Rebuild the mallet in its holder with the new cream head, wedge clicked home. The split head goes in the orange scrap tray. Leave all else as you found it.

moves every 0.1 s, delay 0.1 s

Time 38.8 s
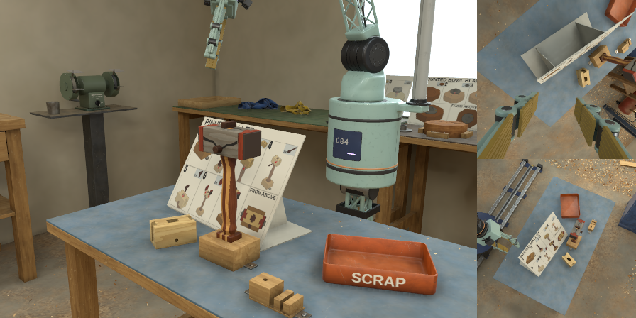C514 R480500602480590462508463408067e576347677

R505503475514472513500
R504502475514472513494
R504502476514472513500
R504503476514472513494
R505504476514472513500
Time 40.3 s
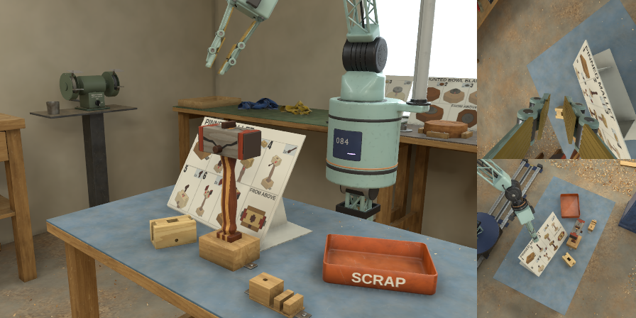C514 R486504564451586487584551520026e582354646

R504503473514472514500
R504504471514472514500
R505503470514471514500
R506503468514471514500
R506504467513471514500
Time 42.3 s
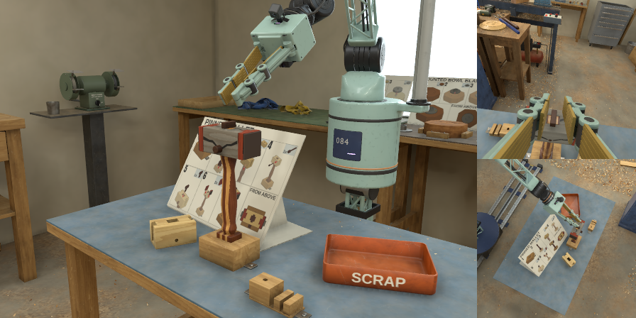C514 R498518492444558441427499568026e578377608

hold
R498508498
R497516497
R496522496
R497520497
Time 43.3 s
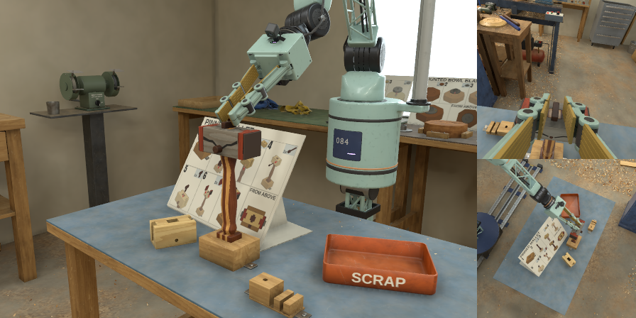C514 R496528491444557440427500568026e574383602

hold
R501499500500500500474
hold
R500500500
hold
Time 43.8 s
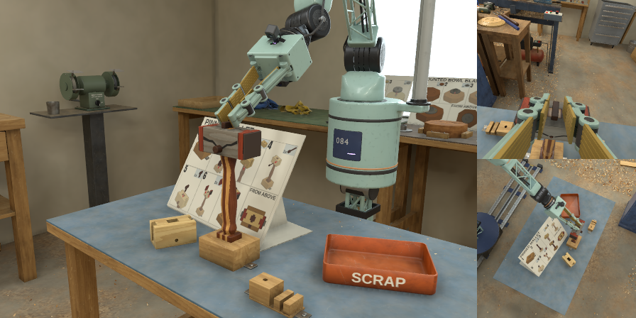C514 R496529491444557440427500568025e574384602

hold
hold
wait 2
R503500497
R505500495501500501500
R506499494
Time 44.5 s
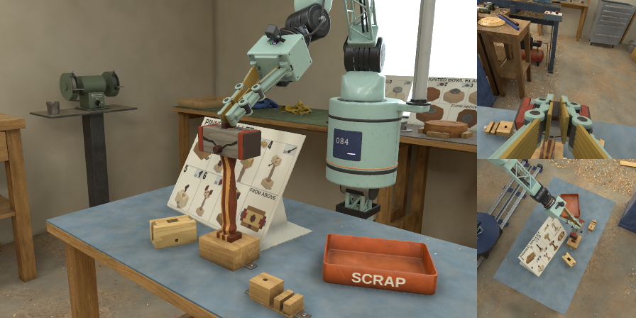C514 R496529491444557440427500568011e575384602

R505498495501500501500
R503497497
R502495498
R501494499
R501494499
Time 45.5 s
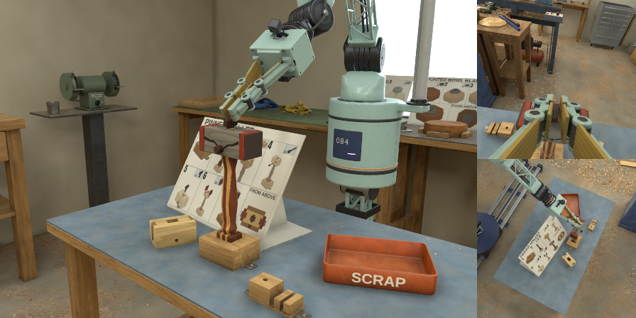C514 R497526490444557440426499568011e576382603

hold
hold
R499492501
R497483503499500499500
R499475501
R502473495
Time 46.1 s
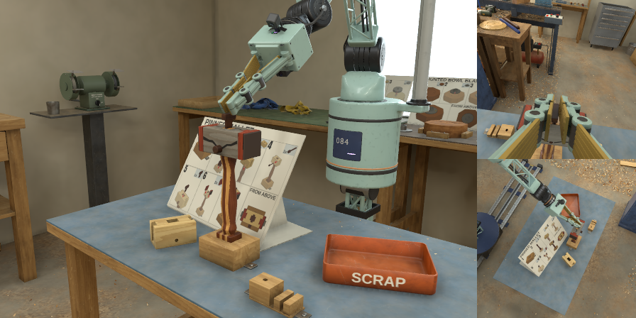C514 R496521491444557440427500568011e576380605

R510477480
R519484465
R526499452
R528515448
R526531450
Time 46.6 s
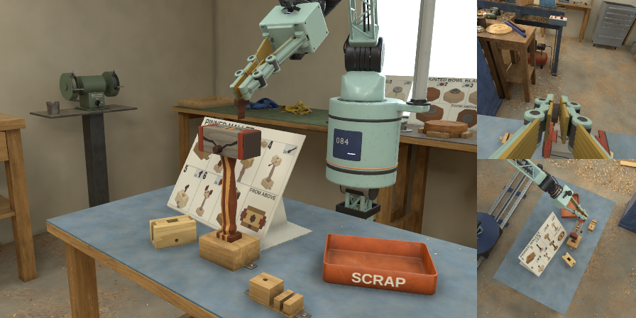C514 R504514475445559441427500568011e582379604

R524542455
R521550461
R519554465
R517557469
R515559471499499501500
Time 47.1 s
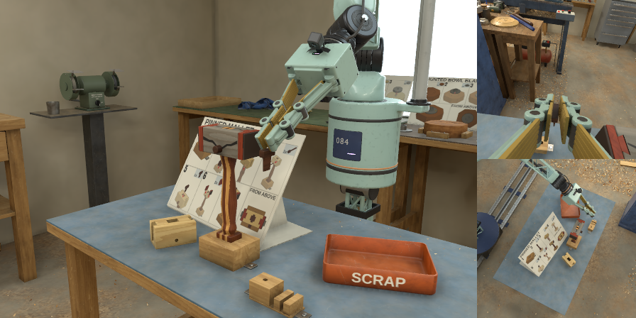C514 R516537454444558441427500568011e587399582

R514561474
R513563476
R512561479
R510559482
R507552486
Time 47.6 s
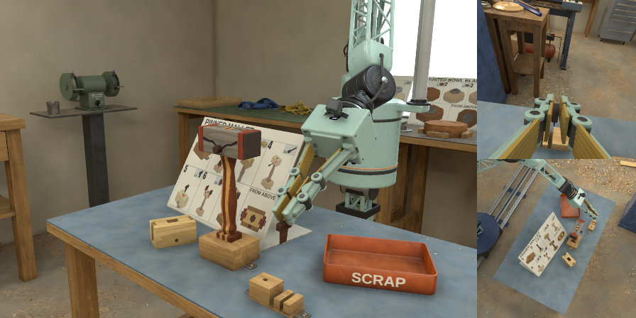C514 R523568441444558441427499568011e589425564

R505543490
R503530495
R501519498
R500509500
hold
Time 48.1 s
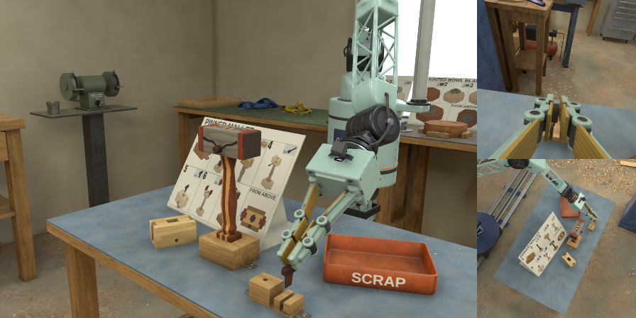C514 R524585437444557440427499568011e589442557

hold
R500500501
R500501500501500499500
R499503499503500497500
R498505498506500495500
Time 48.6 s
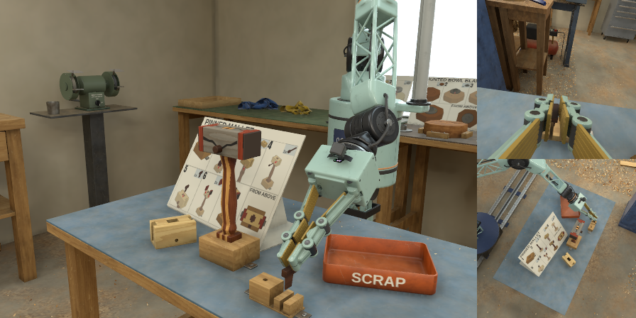C514 R524585437445558440427500568011e589442557

R497507498508500493500
R498507498508500492500
R498511497506500493500
R499516498
R500518499
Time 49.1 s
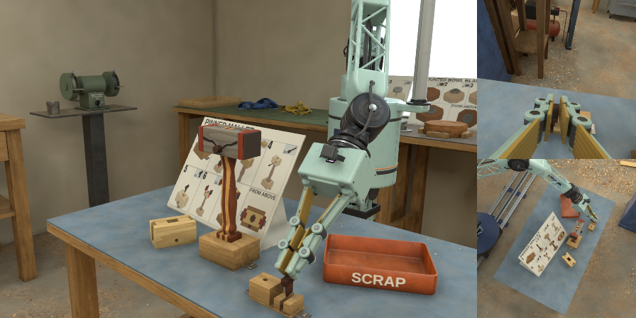C514 R523589436451570448427500568011e586443557

R500521501
R500517499
R501513500
R501512500
R499505499
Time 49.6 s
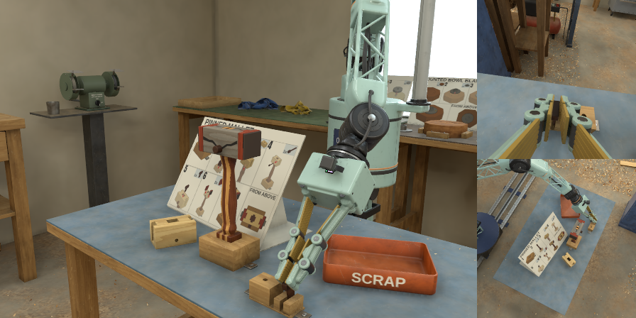C514 R524596436451570448427500568011e586447556

hold
hold
hold
R500500500500500500512
R500500500
hold
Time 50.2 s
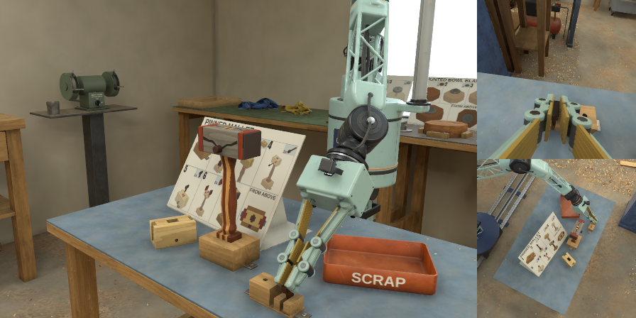C514 R523596436451570448427500568011e585448556

hold
hold
hold
hold
hold
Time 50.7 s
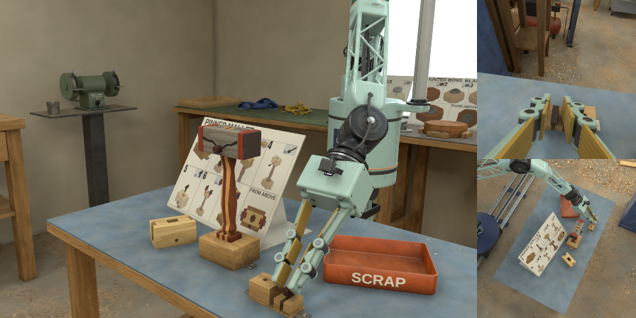C514 R523596436451570448427500568023e585448556

R501490501
R501479502
R500467503501500499500
R497464504503500498503
R490466504504500497500
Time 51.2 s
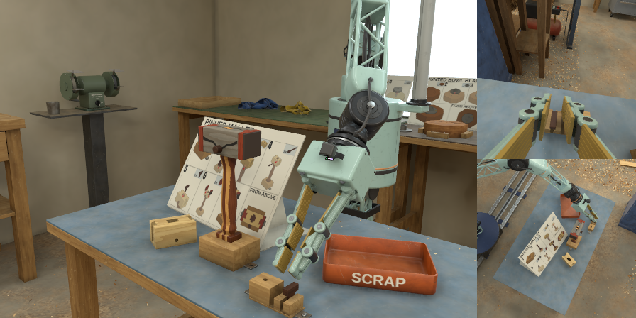C514 R524586437452571448427500568023e586442558

R484469503504500496500
R481475502504500496500
R482477502504500496500
R483481502504500496500
R483483501504500496500
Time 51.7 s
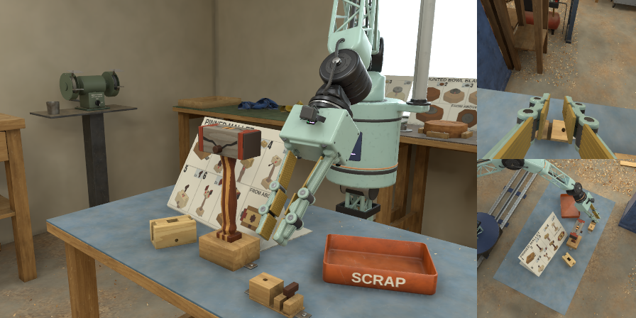C514 R516572438456577453427500568026e581431563

R483483503504500496500
R483482504505500496503
R482483504505500496500
R480481505507500494500
R477478508508500492500
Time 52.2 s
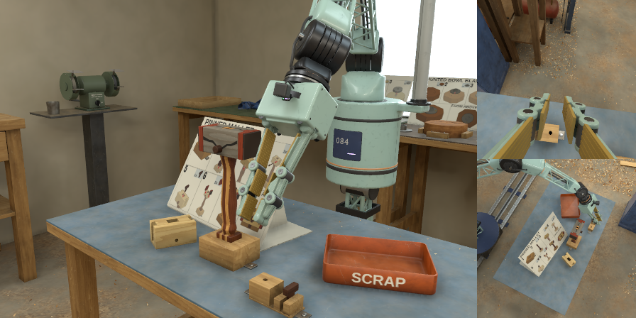C514 R507563440462583460427499568029e575429567

R477477509509500491503
R477476512510500491500
R476474515511500490500
R476473519512500489500
R478473523512500488500
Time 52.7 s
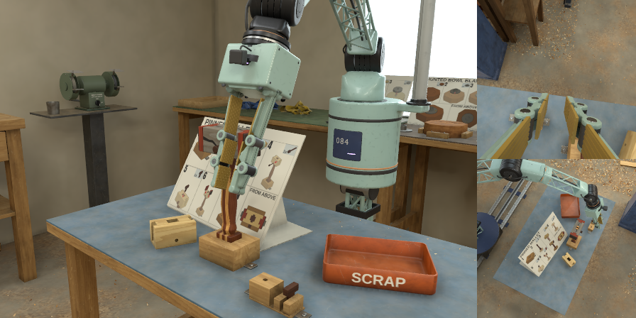C514 R495550446476594475427499568032e564434569

R482474528511500489500
R484475532511500489500
R487473538512500490500
R489475546512500490500
R495476551511501491500
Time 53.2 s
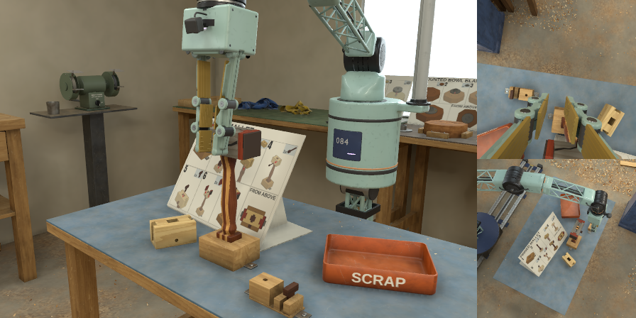C514 R487536461494600492426501567032e551446570

R498480547509501493500
R500492535507501495500
R501500524506500497500
R500504513
R500505505
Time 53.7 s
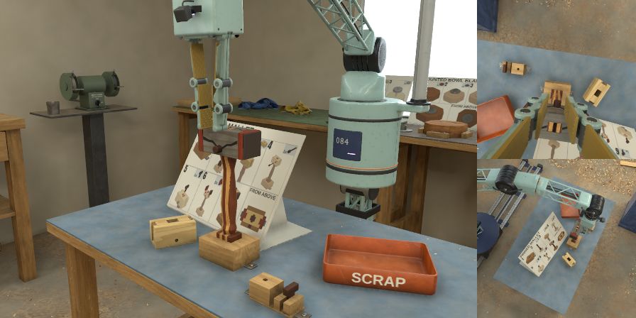C514 R486530479503600502426501568032e547436577

hold
hold
hold
hold
R501508501501500499500
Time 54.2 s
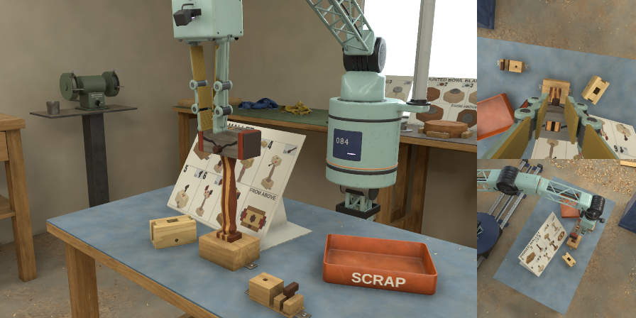C514 R486530480503600504426500568032e546437577

R501517501
R501524501
R501522501
R501516501
R500511500
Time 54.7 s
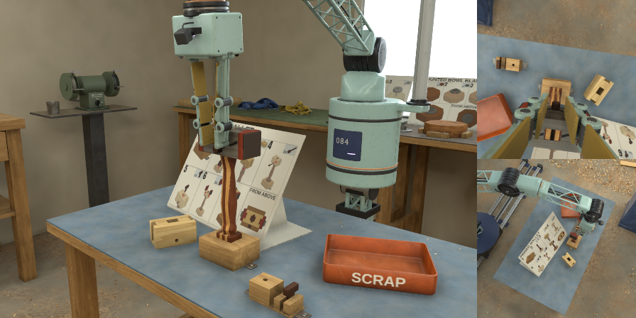C514 R487539481504600505426500568032e546440576

R500506501
R500504500
hold
hold
R500500500500500500479
R500500500
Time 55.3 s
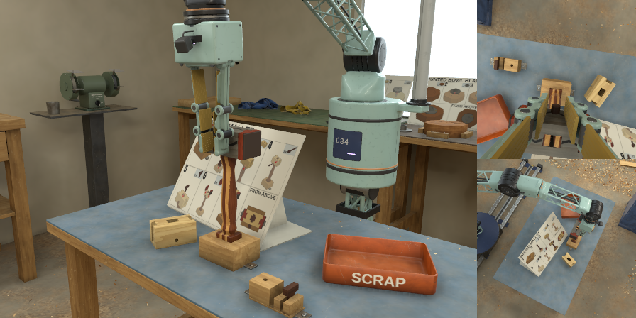C514 R487542481504600504426500568032e546440576

hold
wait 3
R500500500500500500494
hold
hold
R498499498498501502500
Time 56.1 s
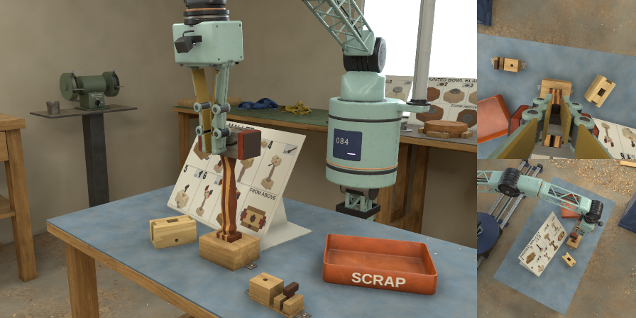C514 R487542481504600505426500568016e546441576

R496499496495500505500
R496499496493500506500
R498499497492500507500
R498499498492500507500
R499499498492500507500
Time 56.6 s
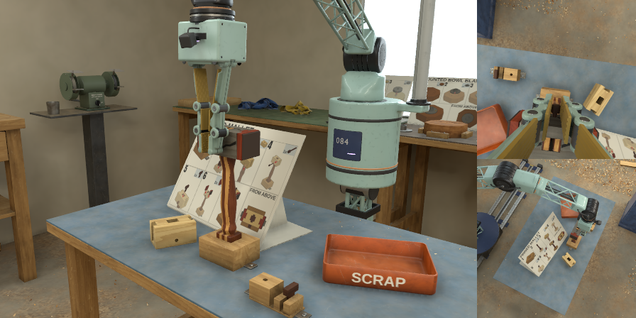C514 R485542479496600496427500568016e548430579

R498499497492500507500
R497499497492500508500
R497499497492500508500
R497500497492500508500
R497499497492500508500
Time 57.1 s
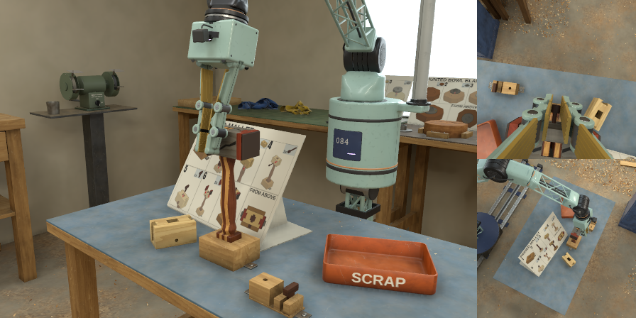C514 R484542478484597482427500568016e554415585

R496499496492500507500
R494499494493500506500
R492500491495500505500
R489501488497500503500
R487500485
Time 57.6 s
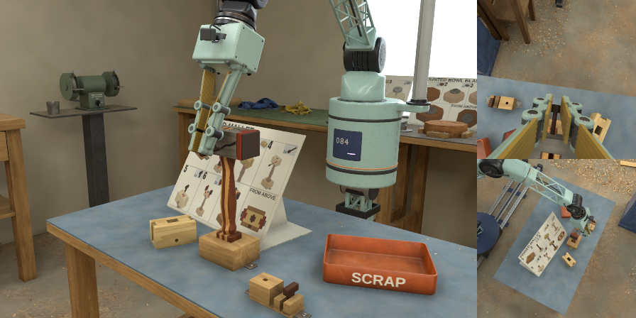C514 R481541474474592472427500568016e557408588

R489500481
R495502476
R509504467
R523509459
R534518455
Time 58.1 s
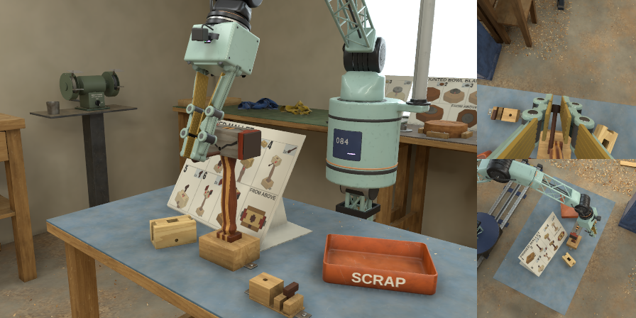C514 R480542462475592472427501568015e555418582

R537527457
R537537461498499502500
R536543465
R533549470
R530552473
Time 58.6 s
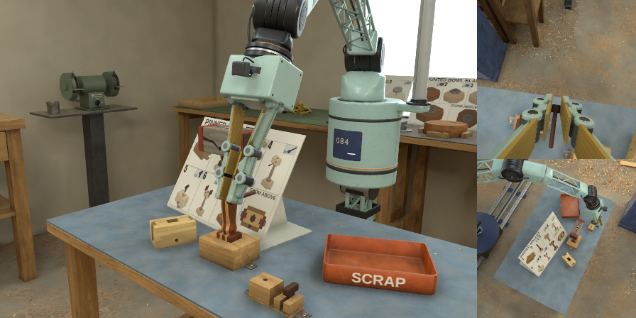C514 R498559442473592472427499568015e565436568

R526554477
R522553480
R516547486
R511540491
R506527496
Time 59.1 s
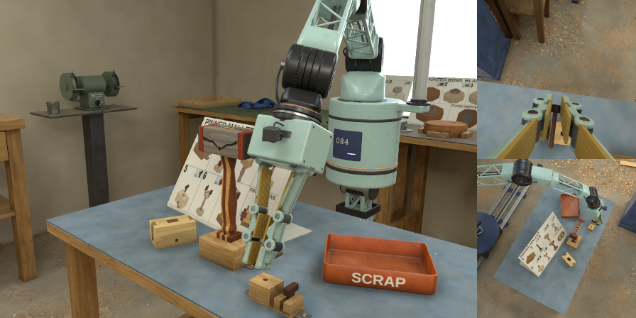C514 R510584431473592472427499568015e571458557

R503517498
R501509500499500500500
hold
hold
hold
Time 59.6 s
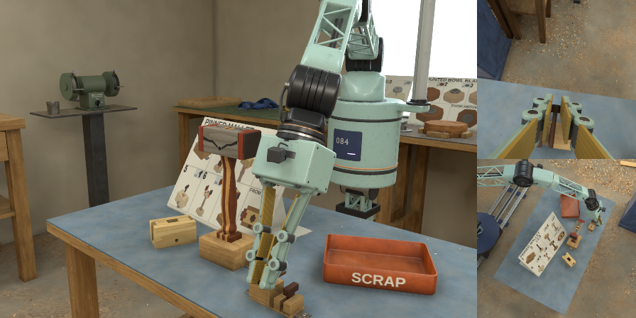C514 R511591431472591470426500568015e571463556

hold
R499509501
R499519501
R499527501
R499526500499500501500
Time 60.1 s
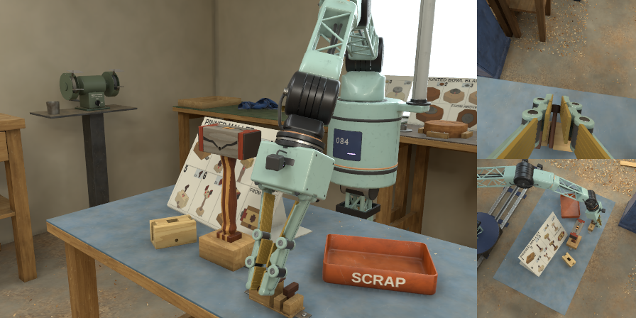C514 R510596431473592471426500568015e571465555

R500521500
R500516500
R500508500
R500504500
hold
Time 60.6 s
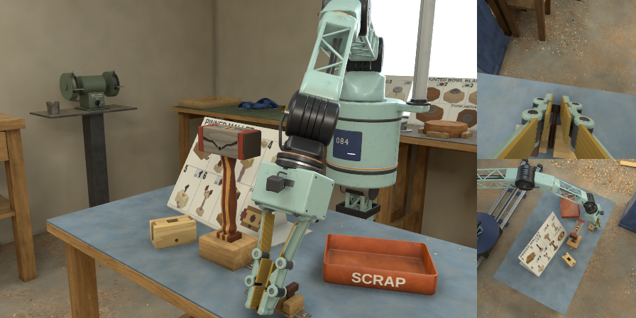C514 R510604431472591470426500568015e571471554

hold
hold
R500500500500500500512
hold
hold
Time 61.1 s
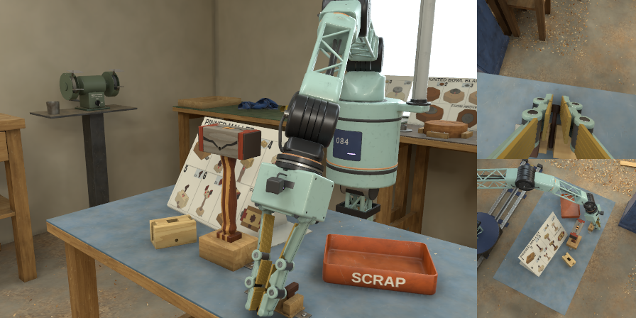C514 R510604431472591470426500568020e570472554

hold
hold
hold
R501491502
R503480504
R505468505
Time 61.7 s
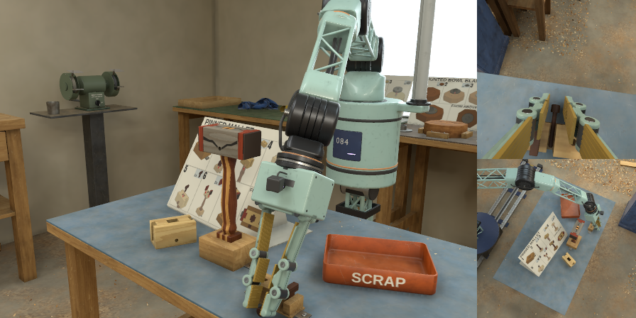C514 R511603431472591469426500568028e571471554

R504463506501500499518
R500456509501500499500
R494447513501500499540
R487442517
R481442520501500499536
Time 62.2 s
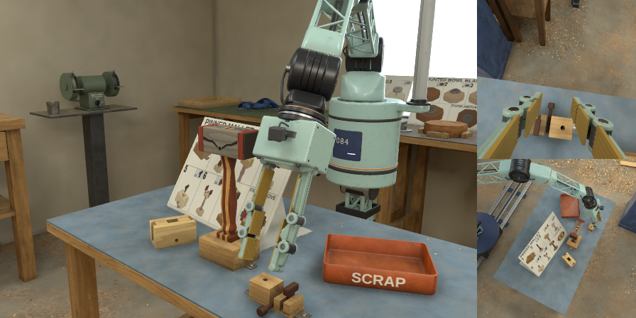C514 R510580436472591468426501567064e572451559

R476443522501500500500
R474443524500500501537
R472446526498501503500
R472448529496501505540
R474449533493501507500
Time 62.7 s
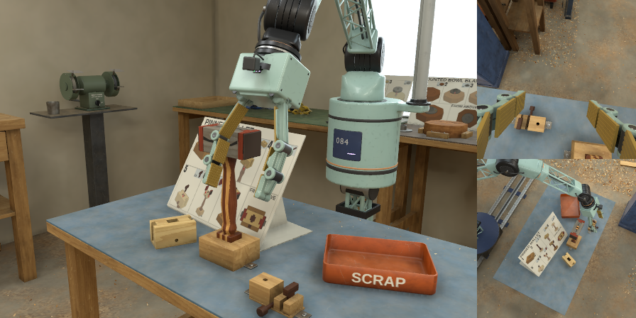C514 R498552448469588465426501568121e568426572

R477453535492501509533
R485465530492500508500
R492478521495500506500
R495486517496501505500
R497487515497501505500
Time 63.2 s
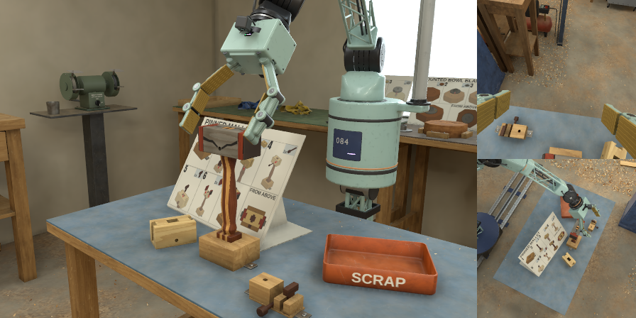C514 R489533463458578453426501567160e568401588

R499488514497501504500
R499493512497501503500
R500494511497501503500
R502494511498500503500
R502496511498500502500
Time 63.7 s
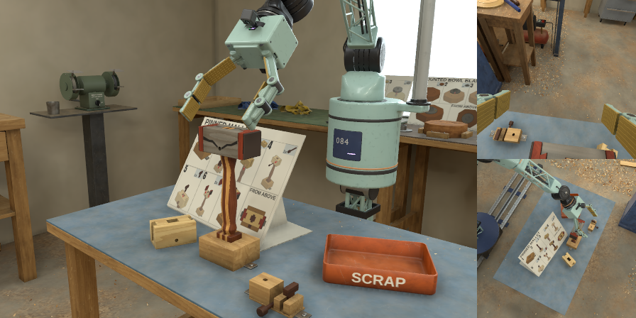C514 R489528469453572449427501568160e570393594

R501496512498500502500
R502495513498501502500
R502496512498501503500
R504497513497500503500
R505497516497500503500
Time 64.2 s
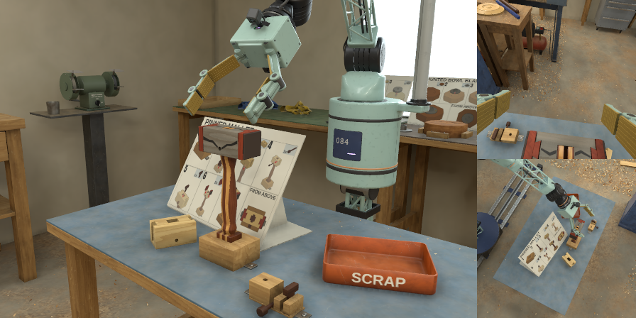C514 R490525475450567446427500568160e572389598

R506496519497500503500
R507496520497500503500
R510500525497501503500
R513503529497501503500
R512506523497500503500
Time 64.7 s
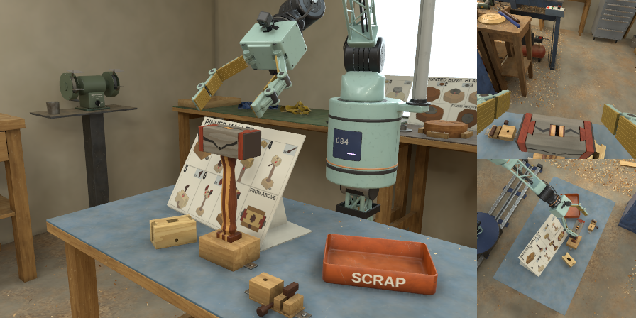C514 R494524486446561442427500568160e574383603

R506508513498500502500
R501508504
hold
hold
hold
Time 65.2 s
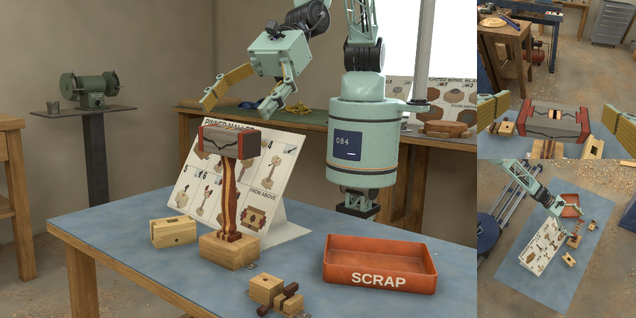C514 R497526491445558440426500568160e575382604

hold
R498510498
R496522495500500501500
R493532493
R493532493499500501500
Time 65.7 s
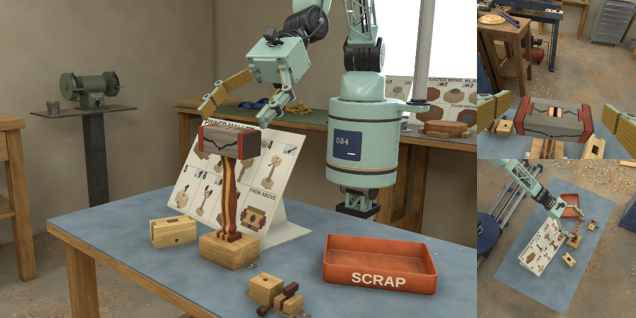C514 R495532490445558440427500568160e574385601

R494525495
R496518496
R498510498
R499505499
R499503499
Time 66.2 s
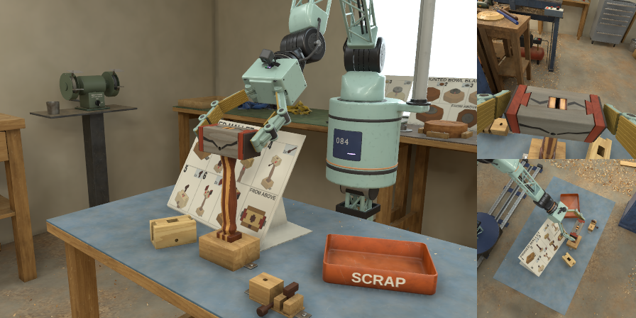C514 R493542487444557440427500568160e569394594

hold
R500500500500500500474
hold
hold
hold
hold
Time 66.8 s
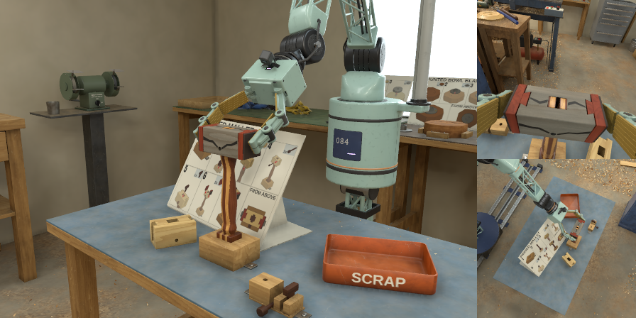C514 R493543487444557440427500568147e569394594

hold
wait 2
R500491500500500500489
R500480500
R500469500
R501465500
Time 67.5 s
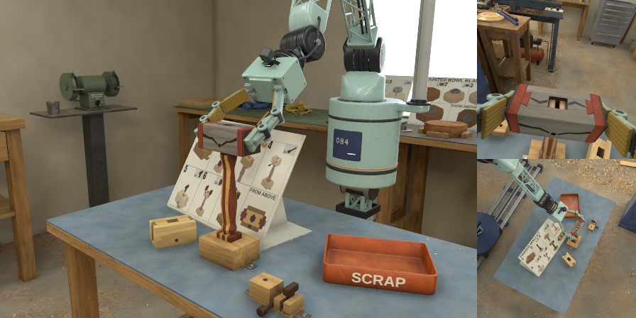C514 R493540487444557440427500568137e570392595

R502465500
R506465499
R520471496500499500500
R536479492500498500500
R551493489500498501500
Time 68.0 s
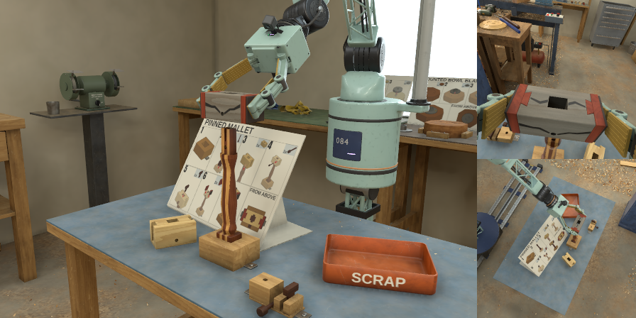C514 R496523487445558440426500567136e576382604

R557505487500497501500
R559517486500496500500
R558524487500495500500
R555530488500495499500
R552533488500494499500
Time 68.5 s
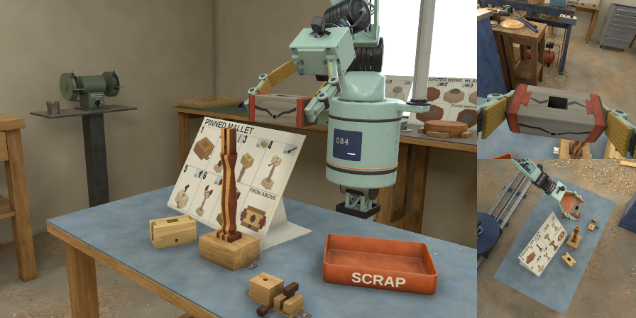C514 R524526480448557437423499563136e590381598

R550538489500494499500
R548541490500493499500
R545544490500494500500
R543545490500494499500
R541548491500495499500
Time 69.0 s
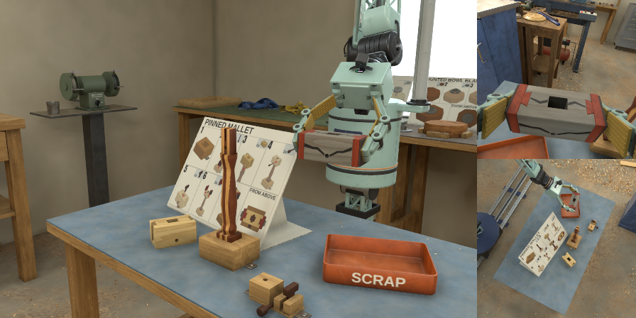C514 R550546475454557432417499556136e600393584

R538549493500495499500
R535550493500496500500
R530548494500497500500
R523542496
R516535498500498499500
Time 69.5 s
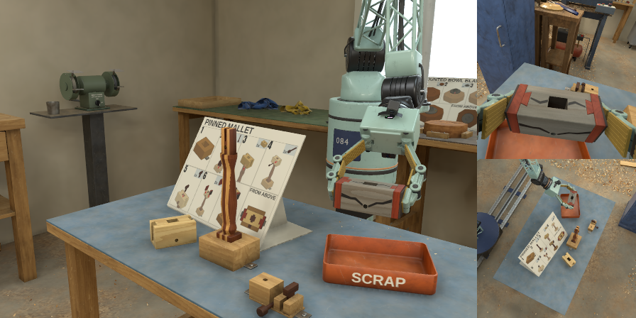C514 R568571470458556429414499550136e609412568

R509524499
R504515500
R501507500501499499500
hold
hold
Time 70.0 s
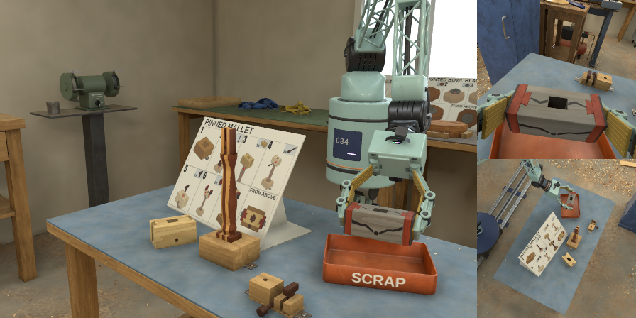C514 R573583469460557428413500549136e611422562

hold
hold
hold
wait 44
R500508501
R500518502
